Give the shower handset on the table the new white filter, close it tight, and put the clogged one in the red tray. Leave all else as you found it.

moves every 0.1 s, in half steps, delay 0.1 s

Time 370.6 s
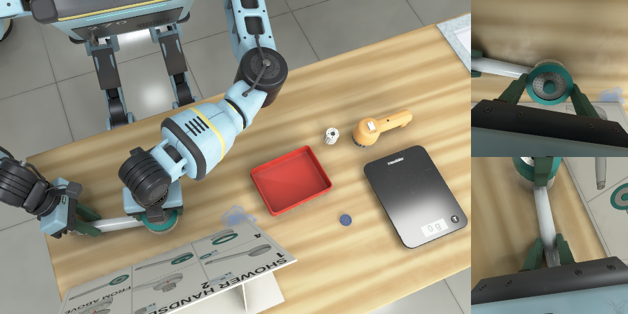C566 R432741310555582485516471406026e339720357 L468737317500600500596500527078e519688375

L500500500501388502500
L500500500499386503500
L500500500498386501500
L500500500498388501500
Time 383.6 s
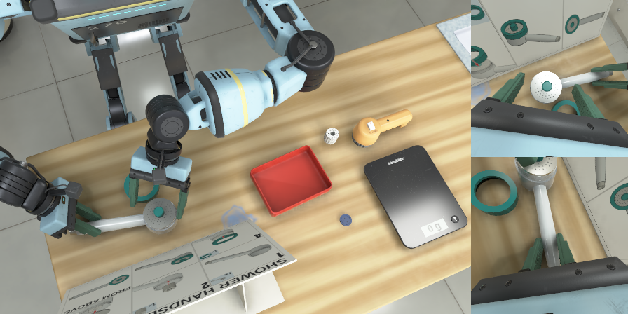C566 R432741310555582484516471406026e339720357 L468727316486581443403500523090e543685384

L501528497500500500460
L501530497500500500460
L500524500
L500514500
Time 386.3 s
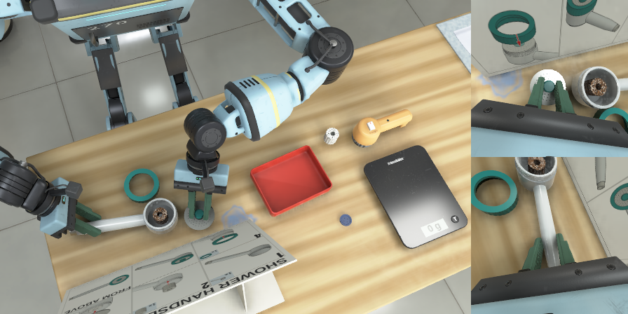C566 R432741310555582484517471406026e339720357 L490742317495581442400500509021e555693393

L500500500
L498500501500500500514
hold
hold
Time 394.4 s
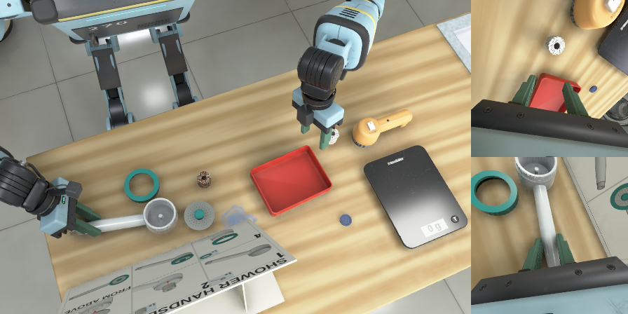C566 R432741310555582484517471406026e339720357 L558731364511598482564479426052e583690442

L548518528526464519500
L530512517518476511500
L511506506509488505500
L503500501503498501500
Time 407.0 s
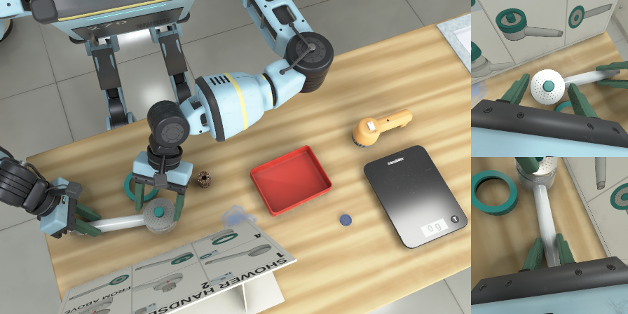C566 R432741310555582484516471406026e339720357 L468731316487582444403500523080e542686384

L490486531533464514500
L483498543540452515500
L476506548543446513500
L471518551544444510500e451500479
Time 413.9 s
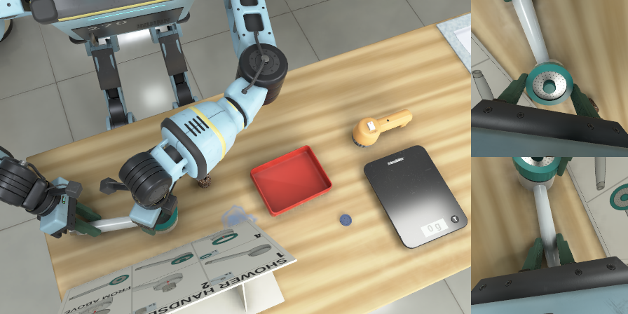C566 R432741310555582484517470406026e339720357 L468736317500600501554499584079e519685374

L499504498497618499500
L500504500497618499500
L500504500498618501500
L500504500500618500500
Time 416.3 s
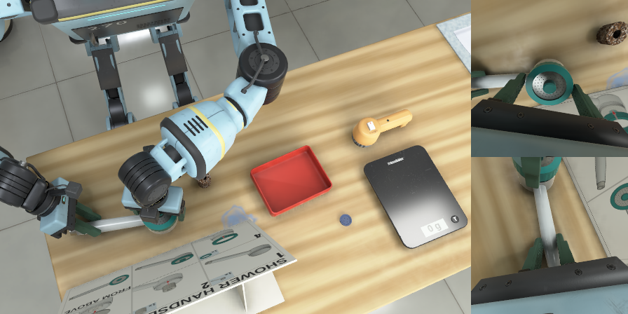C566 R432741310555582485516471406026e339720357 L468737317501600500600499509087e519684374

L500500500501386502500
L500500500501386502500
L500500500500388500500
L500500500500388500500
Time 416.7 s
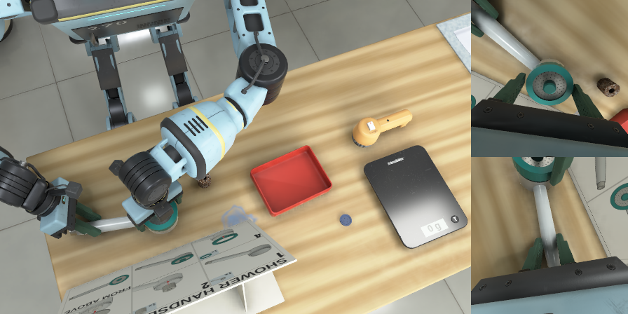C566 R432741310555582485516471406026e339720357 L468737317500600500568500573087e519685374

L500500500498388501500
L500500500498386501500
L500500500501386502500
L500500500501386502500
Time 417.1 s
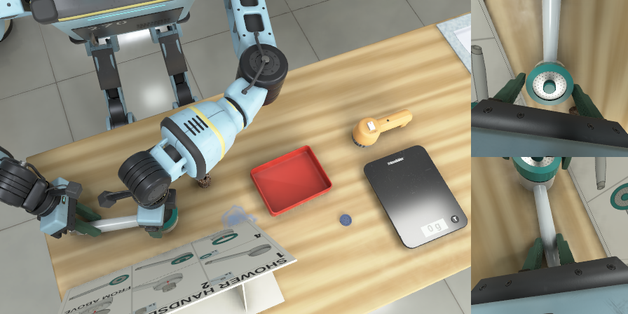C566 R432741310555582485516471406026e339720357 L468737317500600500491500600087e519685375

L500500500500386500500
L501500502500388500500
L500500500498388501500
L500500500498388501500
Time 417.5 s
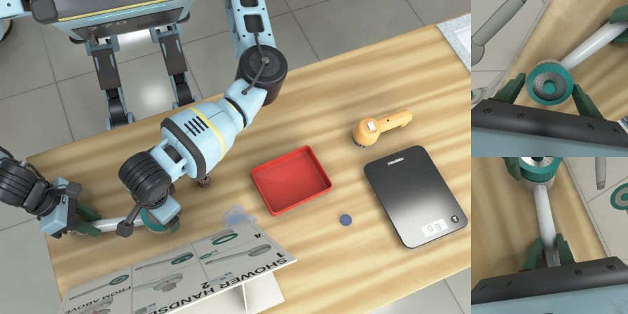C566 R432741310555582484516471406026e339720357 L468737317500600500414500551087e519686375

L500500500501388502500
L500500500501386502500
L500500500500388500500
L500500500500386500500
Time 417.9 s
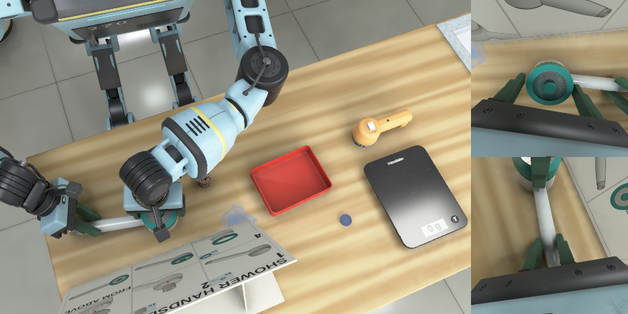C566 R432741310555582485516471406026e339720357 L468737317500600500402500481087e519687375

L500500500501386502500
L500500500501388502500
L500500500500388500500
L500500500500386500500e500496500
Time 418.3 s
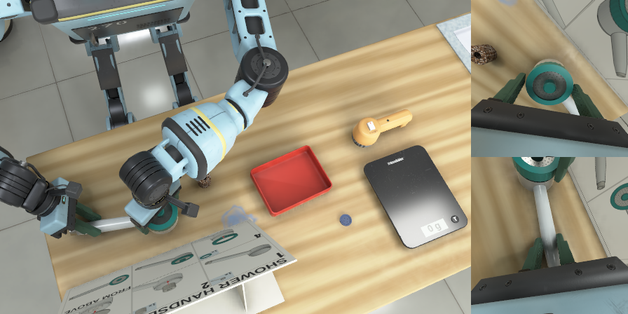C566 R432741310555582484516471406026e339720357 L468737317499600500448500414087e519688375

L500500500500388500500
L500500500500386500500
L500500500500404500500
L500500500500448500500
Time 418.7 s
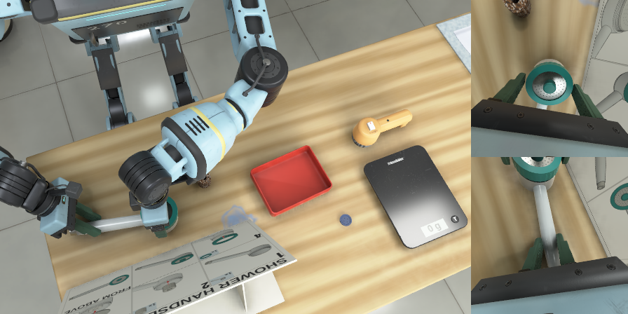C566 R432741310555582484516471406026e339720357 L468737317500600500529500404087e519687375

hold
L500500500500498500500
L500500500
hold
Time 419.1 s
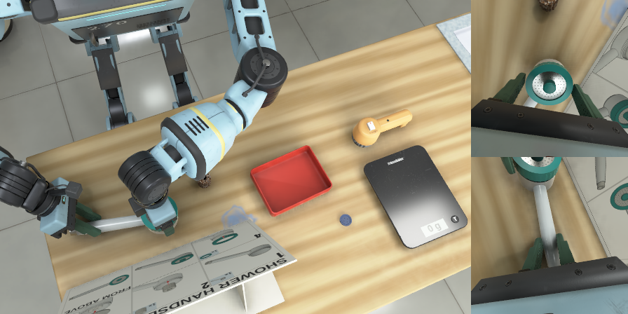C566 R432741310555582484516471406026e339720357 L468737317501600500551500414087e519688375

L500500500500500500460
L500500500500500500460
L500500500500500500460
L500500500500502500490
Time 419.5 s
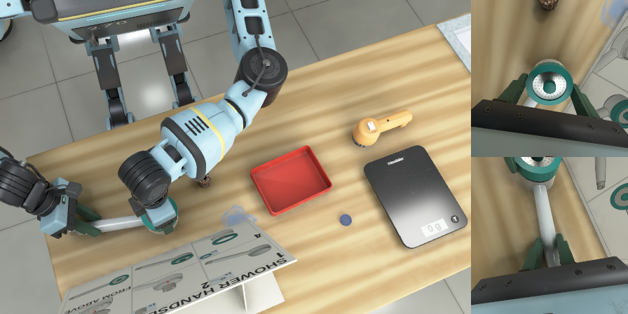C566 R432741310555582484516471406026e339720357 L468737317501600500551500414079e519688375

L500500500500518500490
L500500500500560500490
L500500500500596500500
L500500500500612500500
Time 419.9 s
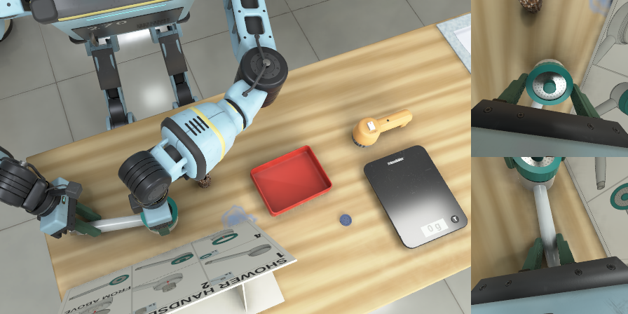C566 R432741310555582484516471406026e339720357 L468737317500600500524500403079e519687375

L500500500500614500500
L500500500500612500500
L500500500499614498500
L500500500499614498500
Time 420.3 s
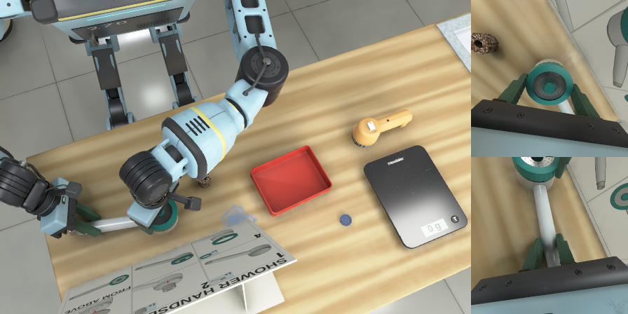C566 R432741310555582484516471406026e339720357 L468737317500600500444500417079e519687375

L500500500499614498500
L500500500501612497500
L500502500501612497500
L500502500499614498500
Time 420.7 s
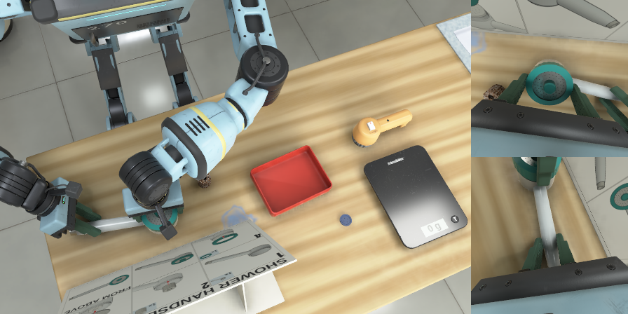C566 R432741310555582484516471406026e339720357 L468737317500600500401500486079e519686375

L501502502499614498500
L501502502499612498500
L500502500499614498500
L500502500499612498500
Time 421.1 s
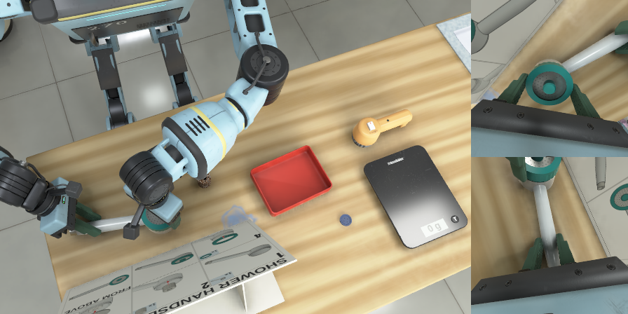C566 R432741310555582484517471406026e339720357 L468737317499600500423499564079e519686375

L502502499499614498500
L502502499499614498500
L502502499499612498500
L502502499497612499500
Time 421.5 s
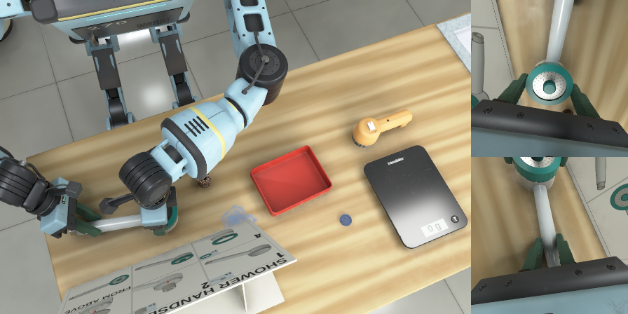C566 R432741310555582484517471406026e339720357 L468737317500600501497499600079e519685375

L502502499497612499500
L501502497497614499500
L499502498497614499500
L499502498497614499500
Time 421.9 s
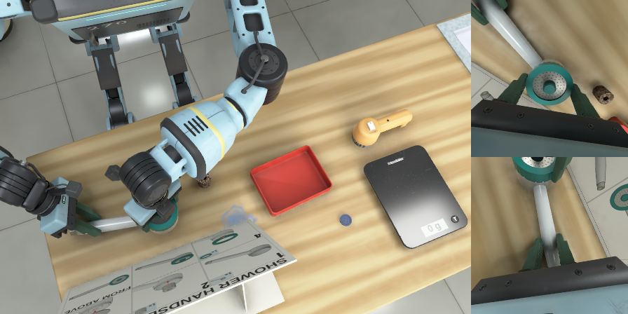C566 R432741310555582484517471406026e339720357 L468737317500600501572499569079e519685374

L499502498498612501500
L499502498500612500500
L500502500500612500500
L500502500498614501500
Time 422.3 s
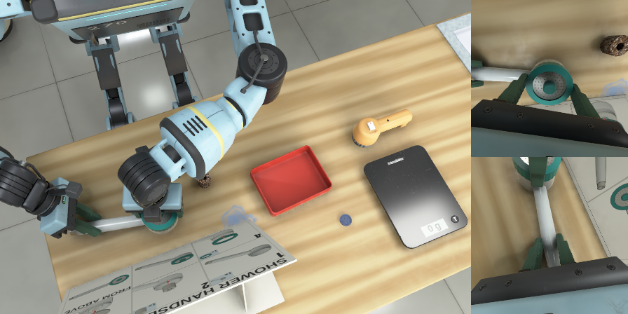C566 R432741310555582485517471406026e339720357 L468737317501600500600499494079e519684374

L500500500500598500500
L500500500500552500500
hold
hold
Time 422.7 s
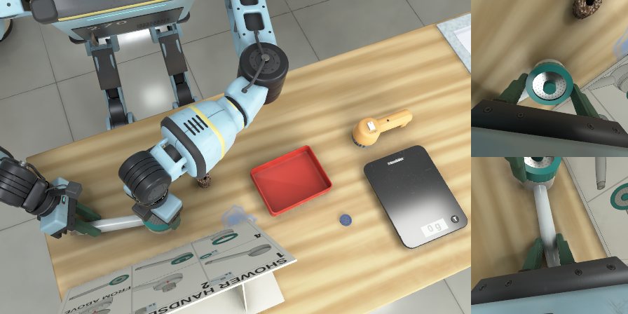C566 R432741310555582485517471406026e339720357 L468737317500600500582499442079e519684375

L500500500500500500510
L500500500501500502508
hold
L502500499500500500500
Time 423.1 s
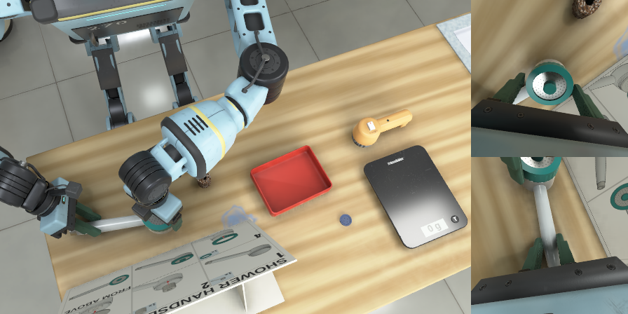C566 R432741310555582485517471406026e339720357 L468737317500600500582500442087e519684375

L500500500500498500500
L500500500500462500500
L500500500500418500500
L500500500500394500500
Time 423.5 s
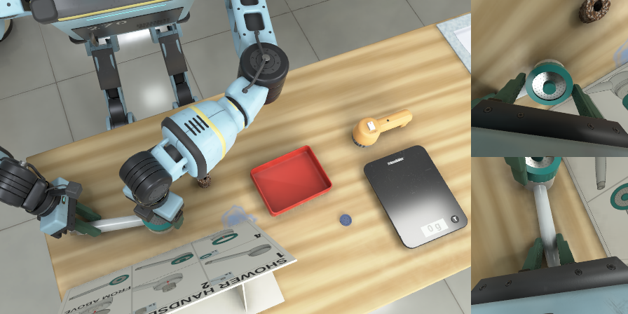C566 R432741310555582485517471406026e339720357 L468737317500600500591500459087e519684375

L500500500501388502500
L500500500501386502500
L500500500500386500500
L500500500500386500500
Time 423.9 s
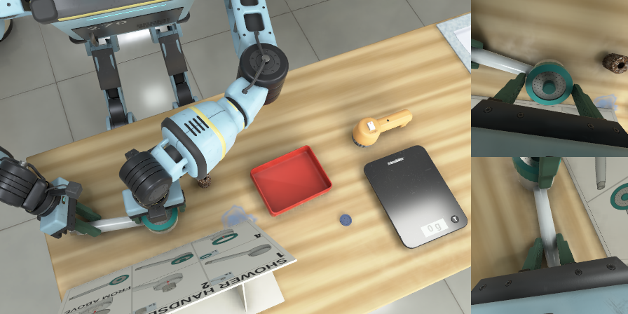C566 R432741310555582485517471406026e339720357 L468737317500600500592500539087e519685375

L500500500498388501500
L500502500498388501500
L500500500501386502500
L500500500501386502500
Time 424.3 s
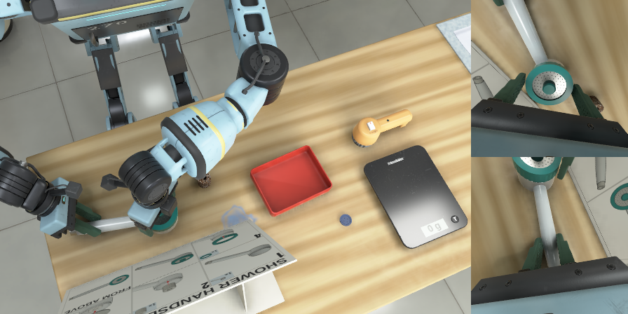C566 R432741310555582485517471406026e339720357 L468737317500600500533500595087e519685375

L500500500500386500500
L498500501500388500500
L500500500498388501500
L500500500498388501500
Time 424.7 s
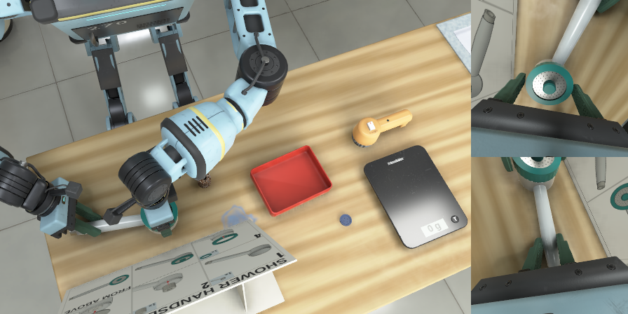C566 R432741310555582485517471406026e339720357 L468737317500600500443500582087e519686375

L500500500501386502500
L500500500501386502500
L500502500500388500500
L500500500500388500500
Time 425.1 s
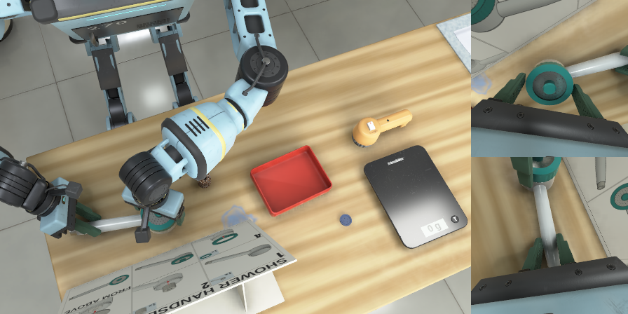C566 R432741310555582485517471406026e339720357 L468737317500600500402500522087e519686375

L500500500500388500500
L500500500498388501500
L500500500498388501500
L500500500501388502500
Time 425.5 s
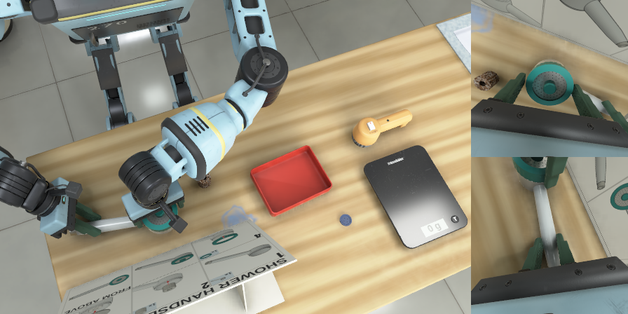C566 R432741310555582485517471406026e339720357 L468737317500600500418500443087e519687375

L499500498501388502500e497498499
L500500500500388500500
L500500500500386500500
L500500500501388502500
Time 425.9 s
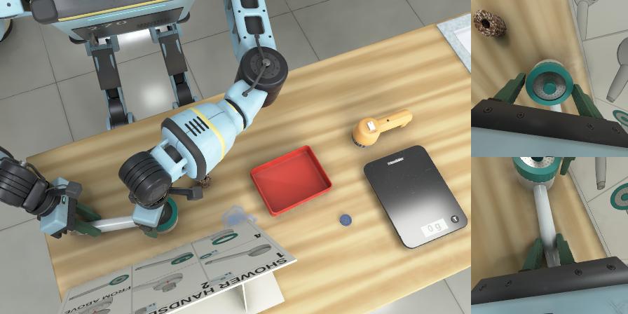C566 R432741310555582485517471406026e339720357 L468737317500600500488500401087e519687375

L500500500501390502500
L500500500500424500500
L500500500500468500500
hold
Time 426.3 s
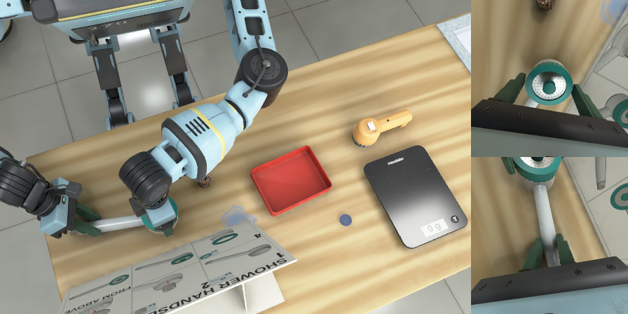C566 R432741310555582485517471406026e339720357 L468737317500600500550500413087e519688375

hold
L500500500500502500460
L500500500500502500460
L500500500500500500460
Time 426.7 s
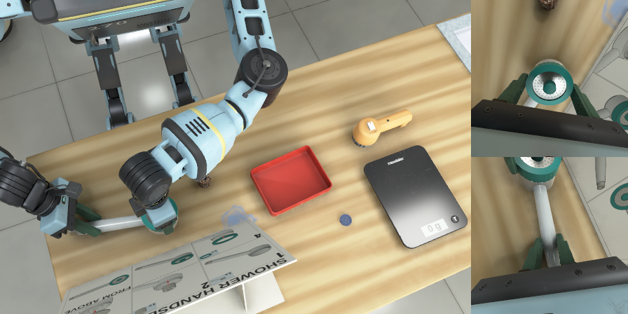C566 R432741310555582484516471406026e339720357 L468737317500600500551500414079e519688375

L500500500500500500490
L500500500500504500490
L500500500500538500490
L500500500500582500500
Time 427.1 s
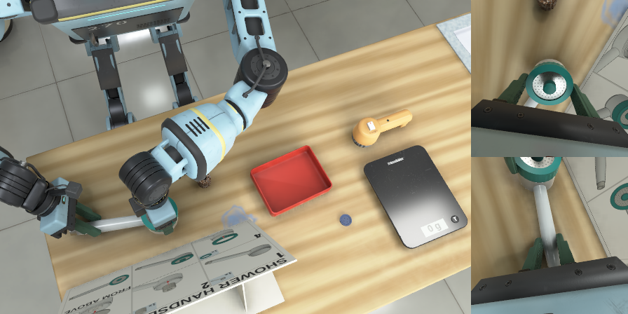C566 R432741310555582484516471406026e339720357 L468737317500600500547500412079e519688375

L500500500499606498500
L500500500499612498500
L500500500499614498500
L500500500499614498500
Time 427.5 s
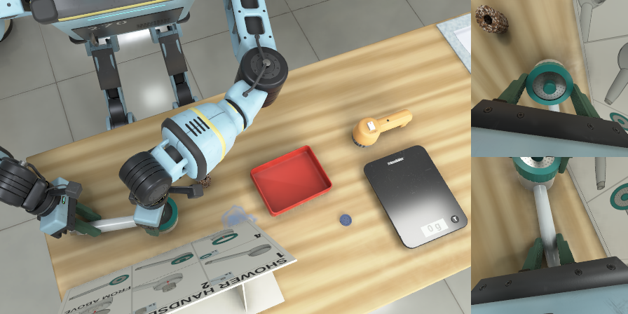C566 R432741310555582484516471406026e339720357 L468737317500600500472500404079e519688375

L500500500499612498500
L500500500499614498500
L500500500500614500500
L500500500500612500500
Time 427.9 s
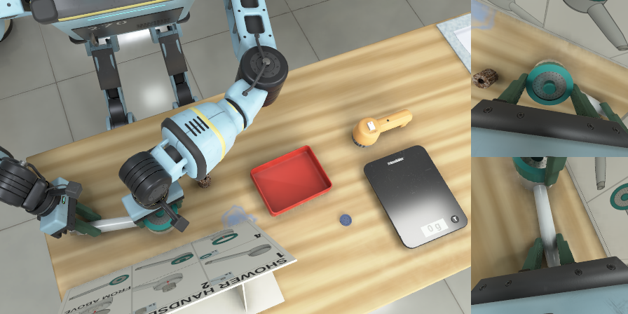C566 R432741310555582484516471406026e339720357 L468737317500600500410500457079e519687375

L500500500499612498500
L500500500499612498500
L500500500499612498500
L500500500499612498500
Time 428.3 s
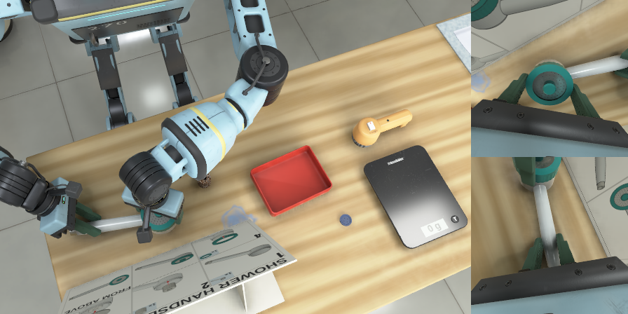C566 R432741310555582484517471406026e339720357 L468737317500600500407500538079e519686375

L500502500499614498500
L500502500499614498500
L500502500499614498500
L500502500499612498500
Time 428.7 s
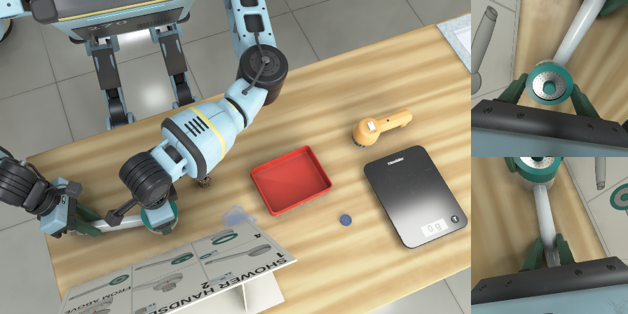C566 R432741310555582484517470406026e339720357 L468737317500600500466500594079e519686375

L500502500499612498500
L500502500499612498500
L500502500499614498500
L500502500500614500500
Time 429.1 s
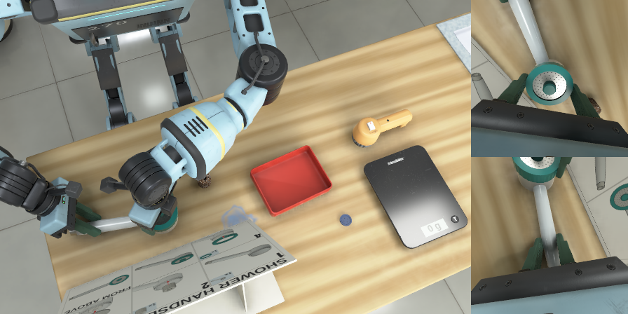C566 R432741310555582484517470406026e339720357 L468737317500600501547499588079e519685374

L500502500500614500500
L500502500498612501500
L500500500498614501500
L500502500500614500500
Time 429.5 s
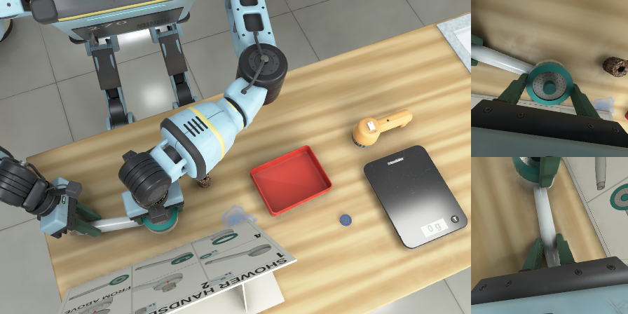C566 R432741310555582484517471406026e339720357 L468737317500600500597500524079e519685374

L500502500500612500500
L500502500500608500500
L500500500498576501500
hold
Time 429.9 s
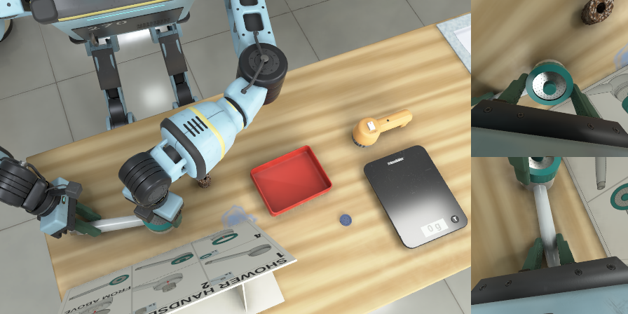C566 R432741310555582485517471406026e339720357 L468738317500600500585500447079e519685374

L500500500500506500500
hold
hold
L500500500500500500510
L500500500500500500508
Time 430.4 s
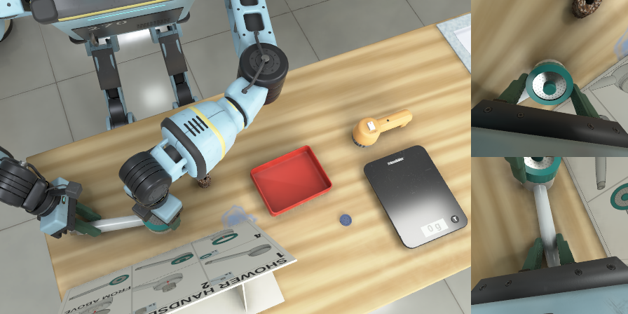C566 R432741310555582485517471406026e339720357 L468738317500600500581500442079e519685375

L500500500500496500500
L502500499500460500500
L502500499500416500500
L500500500501390502500
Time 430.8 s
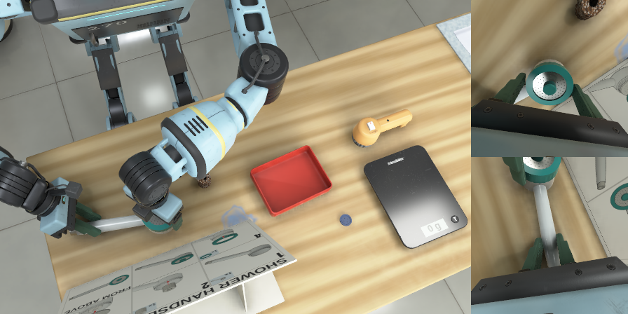C566 R432741310555582485517471406026e339720357 L468738317500600500587500451087e519685375

L498500501501384502500
L500500500500384500500
L500500500500384500500
L500500500499384503500
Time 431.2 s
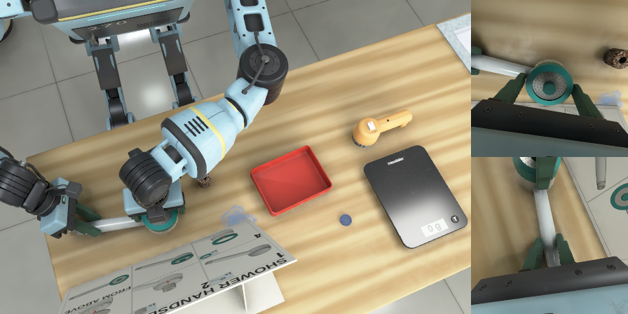C566 R432741310555582485517471406026e339720357 L468738317500600500591500542087e519685375

L500500500499384503500
L500500500500384500500
L500502500500386500500
L499502498501384502500
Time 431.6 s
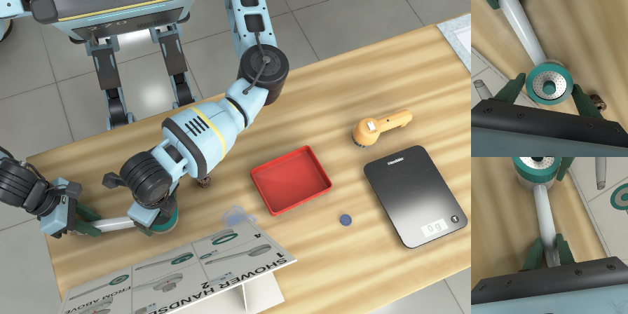C566 R432741310555582485517471406026e339720357 L468737317500600500537500593087e519686375

L500500500501388502500
L500500500500422500500
L500500500500468500500
hold
